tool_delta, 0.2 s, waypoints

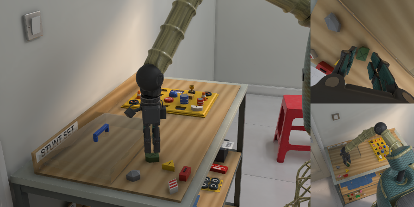R -31 641 1204, -1 100 0, -7 0 100, 44. Camera 1512, -1 38 92, 100 3 0

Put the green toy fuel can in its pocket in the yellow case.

R501500521500500501500
